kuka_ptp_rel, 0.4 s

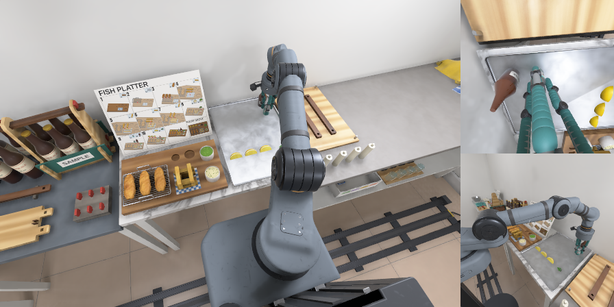R joints 28 -10 74 40 -21 72 13, 703 -244 42, 6 -3 -100, -78 -62 -3, 34. Torso joints 861. Base. Camera 8 150 802, 53 -15 -84, -27 -96 0

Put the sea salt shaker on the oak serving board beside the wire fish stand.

PTP_REL {A1 0.30, A2 -0.99, A3 -2.88, A4 3.06, A5 -0.26, A6 -0.25, A7 0.93}
GRIP(27.8)
